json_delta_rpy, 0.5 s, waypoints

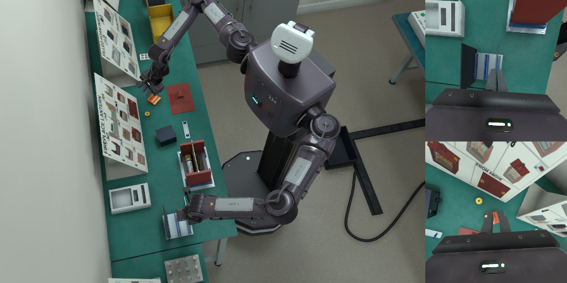R 367 -523 154, 28 -29 -92, 10 -94 33, 13. L 548 72 138, -2 -31 -95, -91 39 -11, 2. Base. Camera 780 498 1748, -28 -35 -89, -80 60 2

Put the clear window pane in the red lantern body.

{"right": {"position": {"x": -0.4, "y": 0.3, "z": 0.6}}, "left": {"position": {"x": -94.8, "y": -76.4, "z": 125.0}, "rotation": {"roll": 3.1, "pitch": -16.6, "yaw": 2.0}, "grip": 0.00}, "base": {"forward": -0.2, "left": -0.1, "turn_left": 0.0}}
